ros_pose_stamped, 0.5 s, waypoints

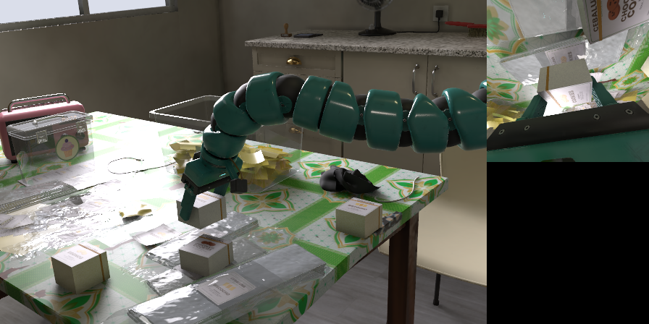R 827 9 828, 46 -2 -89, 5 100 1, 72. Camera 63 716 1266, 64 -70 -32, -75 -66 -6
pose: {position: {x: 0.8265, y: 0.0093, z: 0.8277}, orientation: {x: 0.027, y: 0.971, z: -0.003, w: 0.236}}
gripper: {position: 0.0717}

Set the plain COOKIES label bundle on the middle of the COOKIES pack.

pose: {position: {x: 0.8270, y: 0.0095, z: 0.8101}, orientation: {x: 0.027, y: 0.971, z: -0.003, w: 0.236}}
gripper: {position: 0.0618}
